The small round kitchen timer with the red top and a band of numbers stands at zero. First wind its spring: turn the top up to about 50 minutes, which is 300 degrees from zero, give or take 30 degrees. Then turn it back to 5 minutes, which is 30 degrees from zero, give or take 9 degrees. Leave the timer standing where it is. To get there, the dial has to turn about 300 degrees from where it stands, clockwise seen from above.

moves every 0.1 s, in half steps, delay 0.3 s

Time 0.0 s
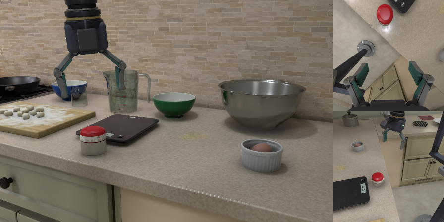C515 R462528407505599510595492529096e403439364

hold
R502500504500484496500
R507500512499456490500
R510500521498430485500
R513498528497414482500
R516498531497406479500
R517498537495402475500
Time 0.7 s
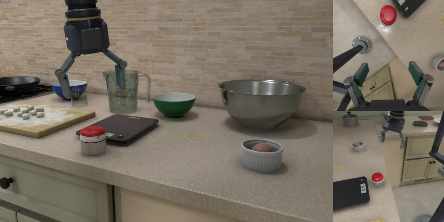C515 R463528408508599511586488550096e403439364

R516498539494402472500
R513498539493404470500
R511500538492404469500
R507500540490404467500
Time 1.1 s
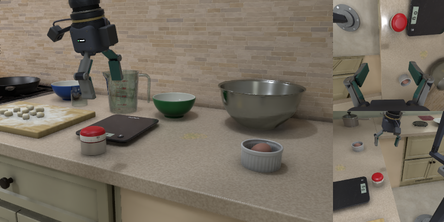C515 R466528416515598516529480594096e405439366

R503500540488406466500
R500500540486408463500
R496502540485408460500
R488504537485408460500
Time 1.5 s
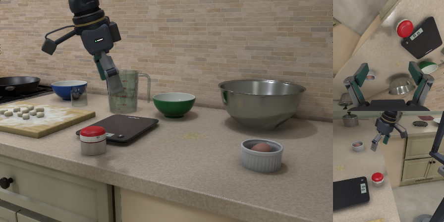C515 R469528425524594524455489589096e406439367

R481508533483410460500
R477510528482412458500
R474514526480412457500
R473518520479414455480
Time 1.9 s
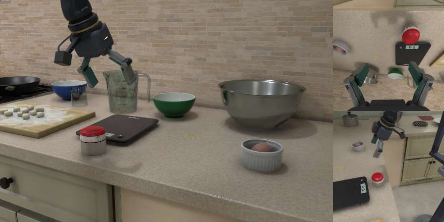C515 R467528433532589533409518538096e406440367

R471522515474416455500
R470524509470416457500
R472528506462414466500
R476534504453414477500e530510512
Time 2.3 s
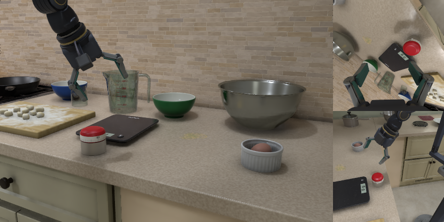C515 R461532438536584541418549472096e405439367

R480536501447412487500e543516523
R479538499443408497500e552522531
R485538497443406504500e561530534
R488536497449404510500
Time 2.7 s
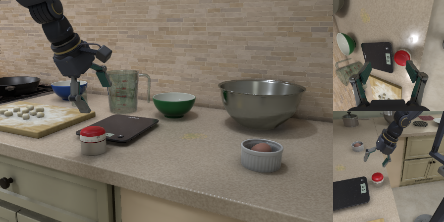C515 R455538440529588537468545417081e409440368

R492530497459410512500
R498522496471424512500
R499514497482448510500
R498508499492472505500
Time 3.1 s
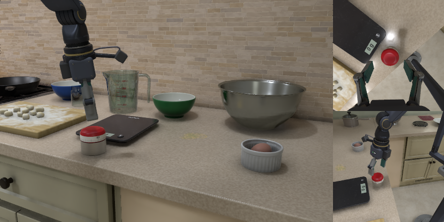C515 R452546439508599511534508406076e422447375

R500504500497488501500
hold
hold
R500502500500500500496
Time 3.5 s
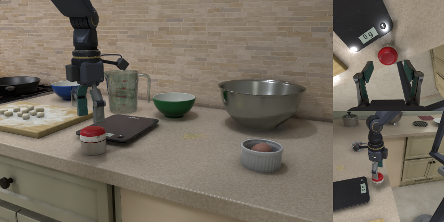C515 R452549439500600500563500423076e430453379

R501518503
R501536506
R502540504
R503536502500500500494
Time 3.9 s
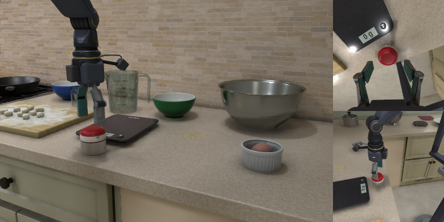C515 R452550439500600500564500423076e431453379

R501528503
R500518500
R500508500
hold
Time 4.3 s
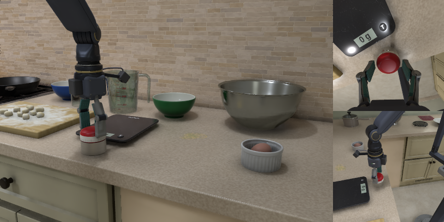C515 R453558440500600500564500423066e434457382

hold
R500500500500500500483
hold
hold
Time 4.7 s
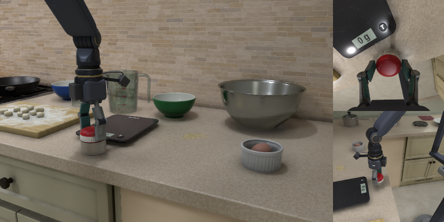C515 R453560440500600500564500423066e435458383

hold
hold
hold
hold
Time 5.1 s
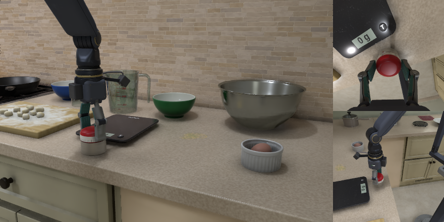C515 R453560440500600500564500423061e435458383

R500506500
R499512497
hold
hold
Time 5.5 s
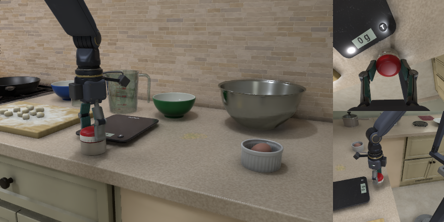C515 R453560440500600500564500423061e435458383

R499512497500534500500
R499512497500568500500
R499514497500590500500
R499514497499602502500
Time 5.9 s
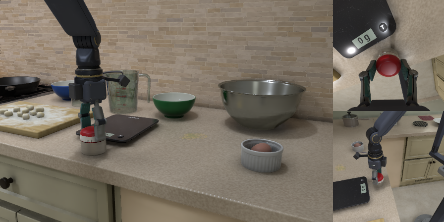C515 R453560440500600500562500421061e435458383

R498514499501610503500
R498514499500612500500
R498514499500610500500
R498514499500610500500
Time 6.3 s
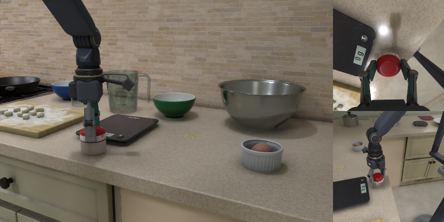C515 R453560440500600500496500400061e430456386

R498514499500610500500
R498514499500612500500
R498514499500612500500
R499514497500610500500
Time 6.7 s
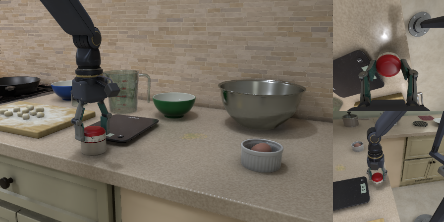C515 R453560440500600500424500435061e425455390

R499514497500610500500
R501514498499612502500
R499514497499612502500
R498514499499610502500
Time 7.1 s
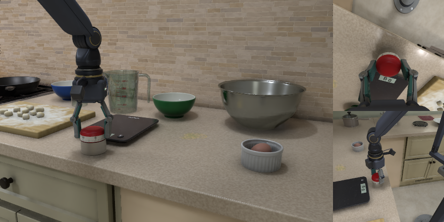C515 R453560440500600501401500512061e420454394

R497514498499610502500
R498514496499612502500
R498514496499612502500
R498514496499610502500
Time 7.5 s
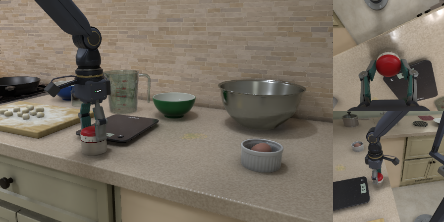C515 R453560440501600501442500582061e414454398

R498514496499610502500
R497514498499612502500
R497514498500612500500
R497514498500608500500
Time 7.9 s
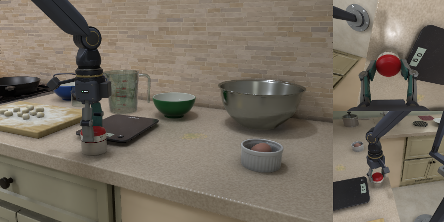C515 R453560440500600500521500598061e409455402

R498514499500600500500
R498514499500586500500
R498514499500558500500
R497514498500534500500
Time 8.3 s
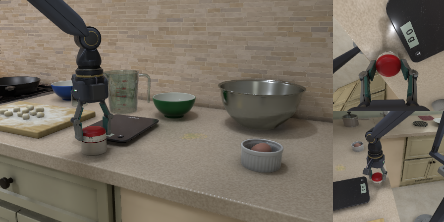C515 R453560440500600500586500552061e404457407

R497514498500516500500
hold
hold
R498514499498470499500
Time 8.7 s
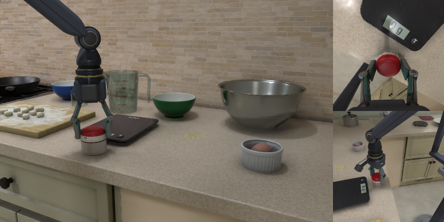C515 R453560440500600501599500516061e401459409

R498514499498436499500
R498514499500414500500
R498514499500400500500
R498514499500394500500
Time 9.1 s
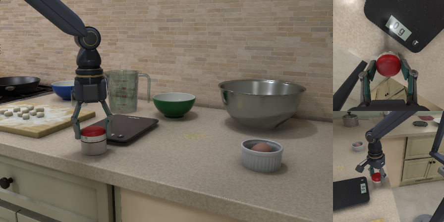C515 R453560440500600500595500531061e401459409

R498514499500392500500
R498514499500392500500
R498514499500392500500
R498514499500392500500
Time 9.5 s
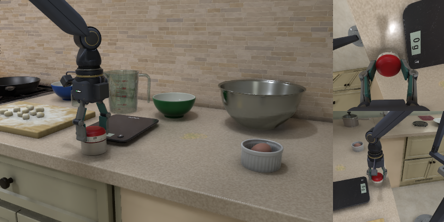C515 R453560440500600500550500587061e406456405

R498514499500392500500
R498514499500392500500
R498514499499392502500
R498514499499392502500
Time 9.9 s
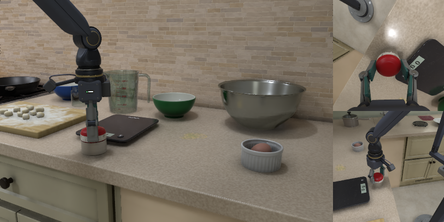C515 R453560440500600500472500596061e411455401

R498514499500394500500
R498514499500394500500
R498514499500392500500
R497514498500392500500
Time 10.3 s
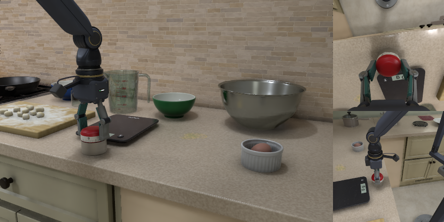C515 R453560440500600500411500546061e416454397

R497514498500392500500
R497514498500392500500
R498514499500392500500
R498514499500392500500
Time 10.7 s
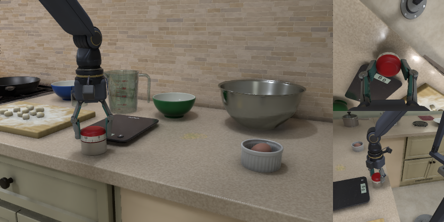C515 R453560440500600500405500468061e421454393

R498514499500394500500
R498514499500404500500
R498514499500418500500
R498514499500442500500
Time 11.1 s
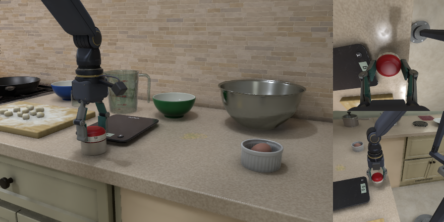C515 R453560440500600500457500410061e426455389

R498514499500468500500
R498514499500486500500
hold
hold
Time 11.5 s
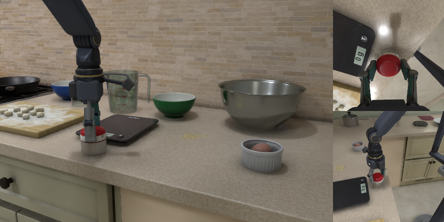C515 R453560440500600500508500400061e430456386

R498508499500498500510
R498502499500498500511
hold
R500500500
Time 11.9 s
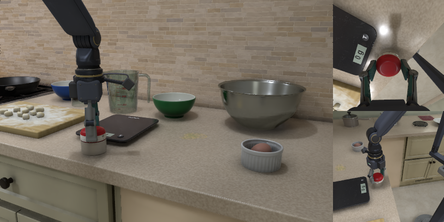C515 R453560440500600500511500401061e430456386

hold
hold
hold
R500498500
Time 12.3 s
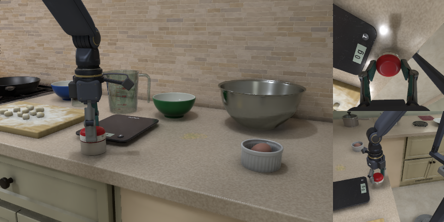C515 R452560440500600500512500401065e430456386

R500482500
R500460500502500501524
R499440497512500493500
R497430493521500485500
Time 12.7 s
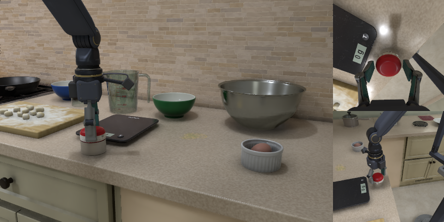C515 R452559440500600500512500401072e430456386

R491428487527500480500
R484432480528500478500
R478442472530500479500e397454441
R476452468530500479500e390464446
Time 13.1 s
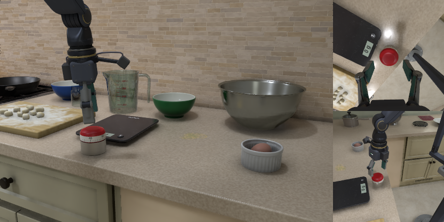C515 R452546439508599511512510401073e423449378

R477464469531500477500
R480476473527500480500
R489488484515502488500
R498498496505500496500
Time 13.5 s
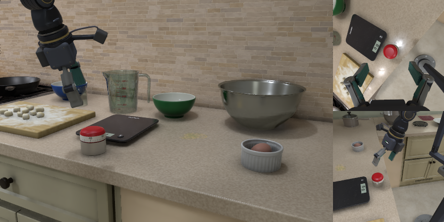C515 R447533433524591534516531406096e402438365

R500500500
hold
hold
hold
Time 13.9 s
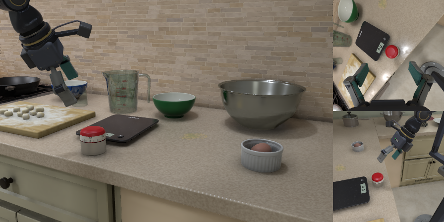C515 R445531430532585543519539410096e391437360

hold
hold
hold
hold
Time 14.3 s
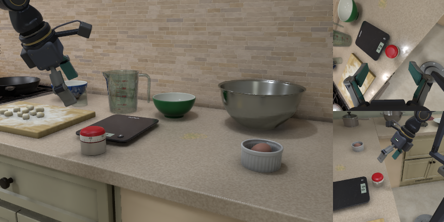C515 R445531430531585543519539410096e391437359

hold
hold
hold
hold
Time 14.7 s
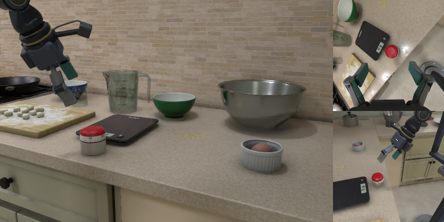C515 R445531430531585543519539410096e391437360

hold
hold
hold
hold
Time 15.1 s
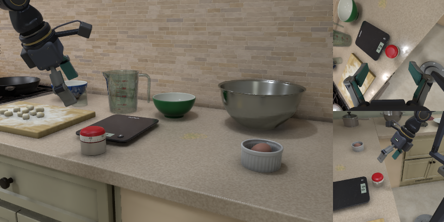C515 R445531430531585543519539410096e391437360

hold
hold
hold
hold
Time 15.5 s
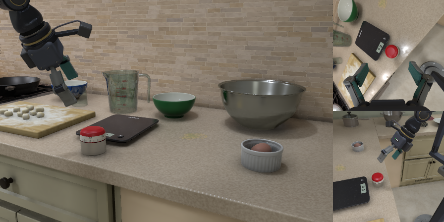C515 R445531430531585543519539410096e391437360

done
